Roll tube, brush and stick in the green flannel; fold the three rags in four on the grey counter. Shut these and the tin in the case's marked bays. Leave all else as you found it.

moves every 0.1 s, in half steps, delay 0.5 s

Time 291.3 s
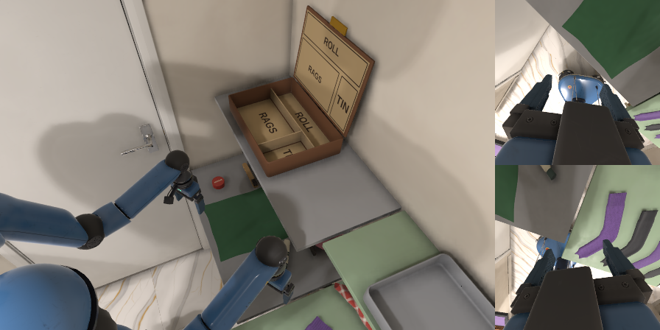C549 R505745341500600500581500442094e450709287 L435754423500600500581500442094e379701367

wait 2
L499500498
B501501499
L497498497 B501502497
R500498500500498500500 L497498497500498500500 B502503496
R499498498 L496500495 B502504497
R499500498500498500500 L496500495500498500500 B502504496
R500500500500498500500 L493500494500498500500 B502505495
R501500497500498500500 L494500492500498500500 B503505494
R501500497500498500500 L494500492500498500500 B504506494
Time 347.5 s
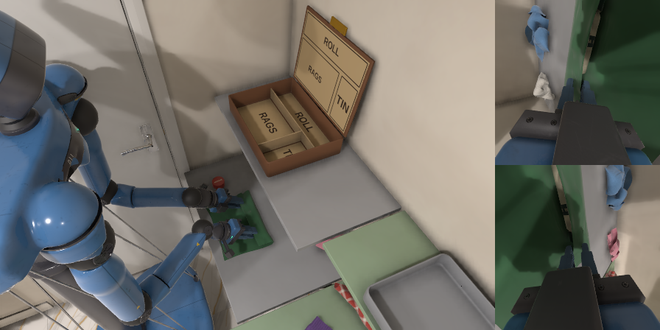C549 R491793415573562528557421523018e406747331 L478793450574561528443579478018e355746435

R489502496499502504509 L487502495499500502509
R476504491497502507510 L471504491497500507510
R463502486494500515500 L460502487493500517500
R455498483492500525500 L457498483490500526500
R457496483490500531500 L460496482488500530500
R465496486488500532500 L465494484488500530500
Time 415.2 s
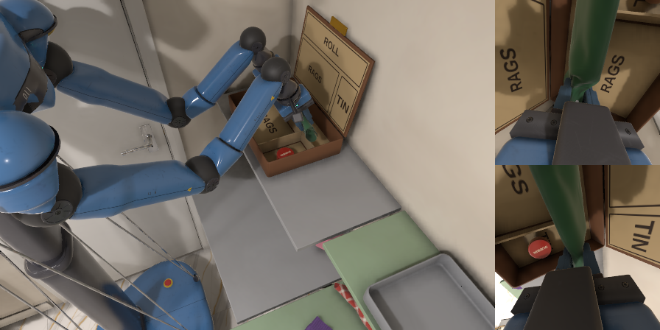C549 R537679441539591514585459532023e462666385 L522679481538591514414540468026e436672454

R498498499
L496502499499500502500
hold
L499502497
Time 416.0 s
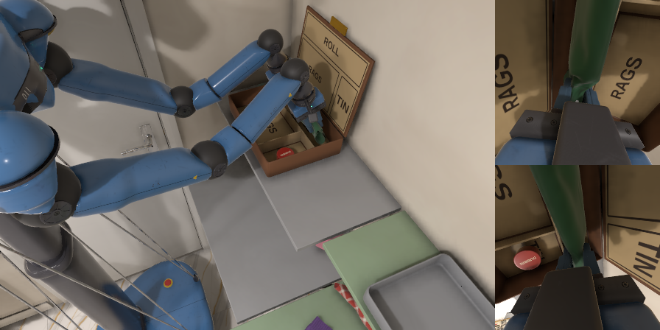C549 R543685446532594512588465533023e468656388 L529686486531594512412534467026e441664457

R504506506499500502500 L502506505499500502500
R505506504 L503508503
R505508504 L503508503499502502500
R505508504502502501500 L502506505
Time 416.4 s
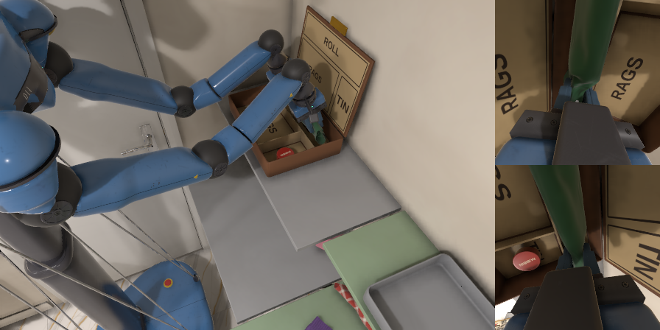C549 R544686446532594512588466533023e468655388 L529687486531594512412533466026e441664457

R503508503501502503500 L503506503499500502500
R503508503 L501506503
R503508503499500502500 L501506503
R503506503 L502508501499502502500
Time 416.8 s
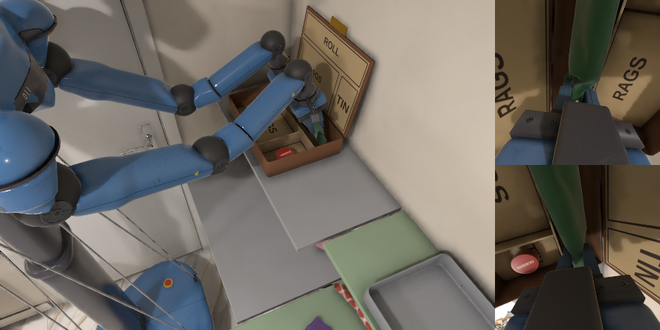C549 R545688447531594512588467534023e469653389 L530688487530595512412533466026e441663458

R504506501 L504508501
R504510501 L502508501
R504510501 L502510501
R504508500 L502510501501500503500
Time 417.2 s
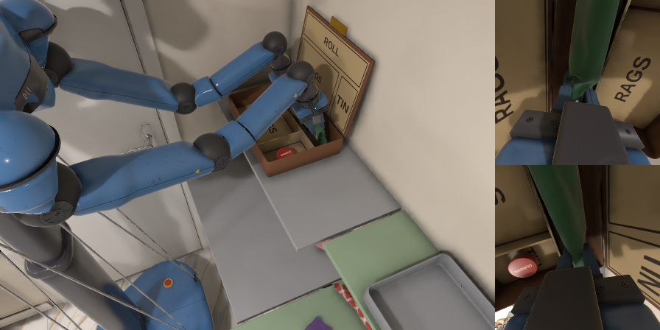C549 R546690448529595512589469534023e470651389 L531690488529595511412531466025e442662458

R504508501499502502492 L502510501
R504508501 L503508499
R504508501 L501510498
R502510501 L500510500
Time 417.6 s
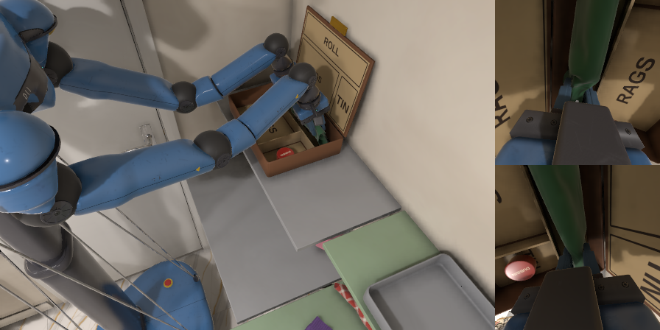C549 R547692449528595511589469534023e471649390 L532692489529595511411531466025e442661458

R502508501 L500510500497502501500
R502508501 L500510500
R502508501 L502508501
R502510501 L502508501
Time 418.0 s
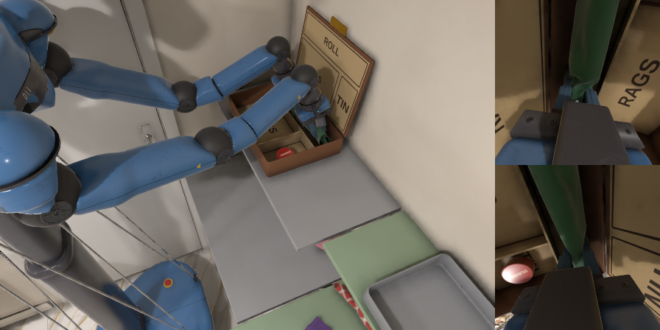C549 R548694449527596510589471534023e472646390 L532695489528595511411530466025e443661458

R502510501 L500508500
R502508501 L500510500
R502508501 L500510500
R502508501 L500510500
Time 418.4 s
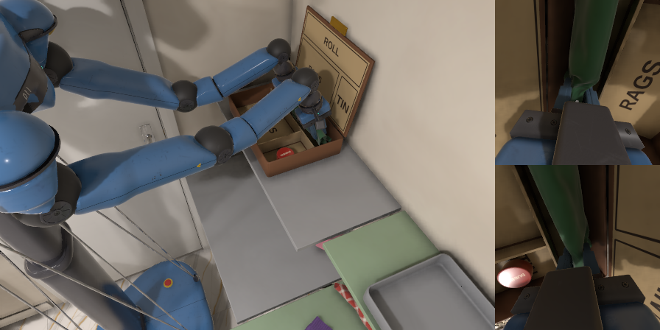C549 R548697449527596510589471534023e472646390 L533697489527596510411529465025e443661459

R502508501 L500510500
R502510501 L498510499
R502510501 L499510497
R502508501 L501510498
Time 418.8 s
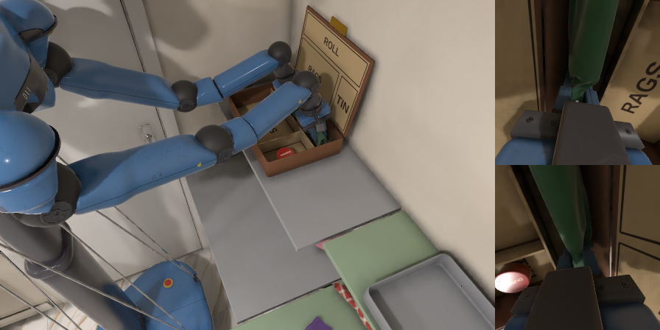C549 R549699449527596510589471534023e472645390 L533700489527596510411529466025e443661459

R499504502
L498502499
hold
hold
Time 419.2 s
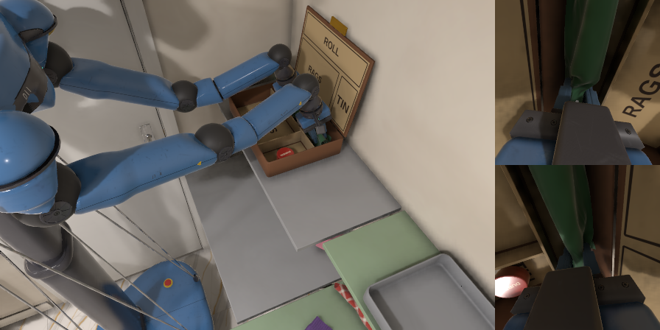C549 R549702449527596510589471534023e473644390 L534702489528596510411530465025e443661459

R500502500500500500512 L498500499501500503511
hold
hold
R500500500502502501500 L498500499500502500500
hold
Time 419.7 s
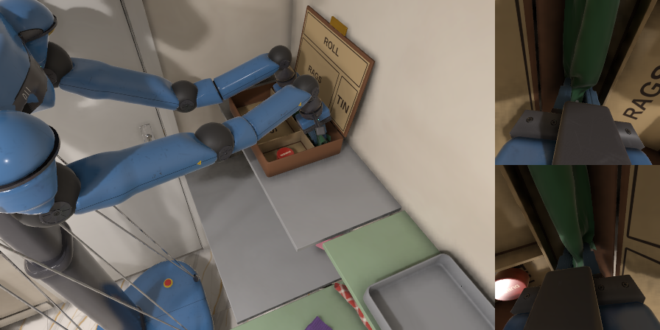C549 R549702450528596511589470534023e473644391 L534703489528596510411530465025e443661459

L502500501
hold
hold
hold
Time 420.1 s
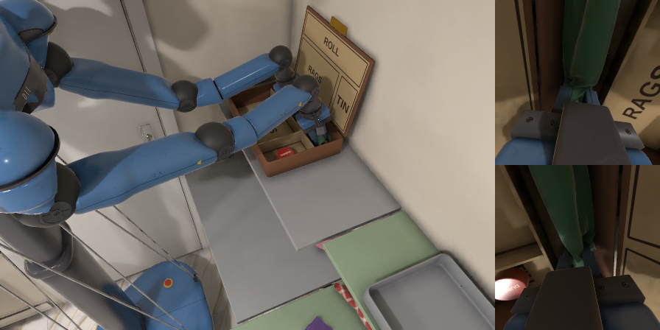C549 R549702450527596511589471534025e473643391 L534703489527596511411529465025e443660459

hold
hold
hold
hold
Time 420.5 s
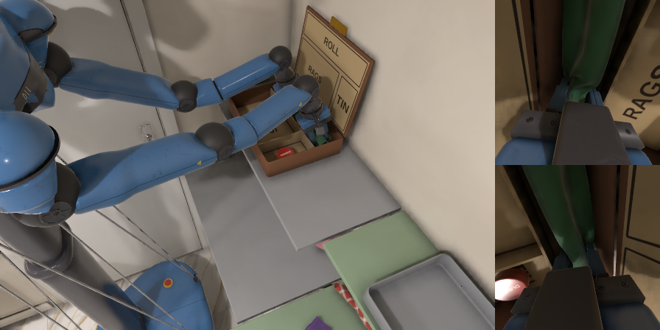C549 R549702450527596511590471533035e473643390 L534703489527596510411529466036e443661459

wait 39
R499494497500500500503 L498492499
R497488497500498500506 L494484498500500500505
R494478498498498499500 L493476497
R493470497498498499511 L491470496500500500509
R491468496 L491466496501500498500
R489470496501500496505 L491468496501500498514
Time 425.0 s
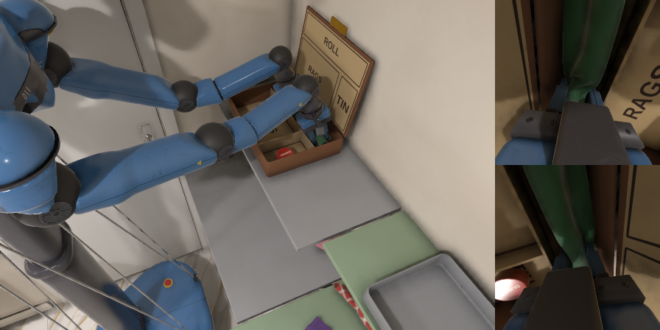C549 R549702450527596511590471533035e473643390 L534703489527596510411529466036e443661459

R491468496 L491470496501500496500
R491468496501500496500 L491468496501500496500
R489468496502500494500 L489470496501500496500
R488470493502500494500 L487470495502500494503
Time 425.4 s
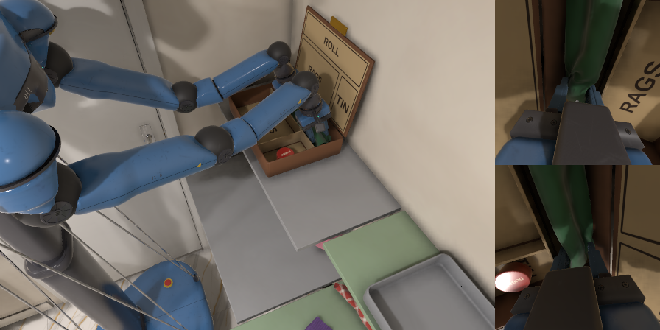C549 R548698449527596510589471535046e472646390 L532698489527596510411529466036e443661458

R488472491502500494500 L486472492503500493500
R487472490502500494503 L486472492502500494500
R485472490502500494500 L484472492502500494500
R485474488503500493504 L485474490502500494500
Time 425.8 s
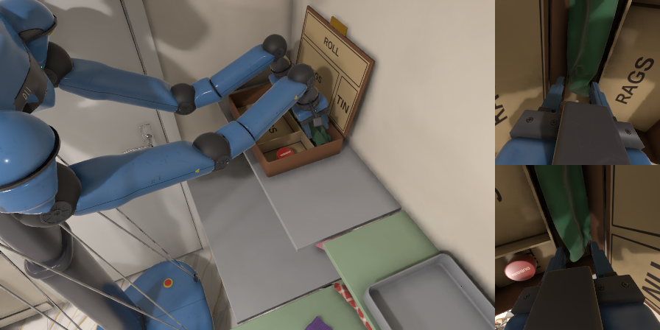C549 R546691448530595512588468535051e470651389 L530691488530595511411532466050e442663458

R487478489502500494500 L485478490502500494500
R489480489502500494500 L487480490502500494500
R490484492 L490484494501500496500
R491490495501500498500 L491490495501500498500
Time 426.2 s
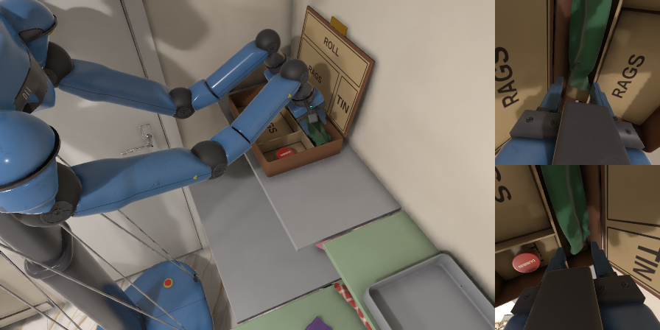C549 R543685446534593513587464534051e467657388 L528685487534593513413536467053e440666457

hold
hold
R500500500 L500498500
hold
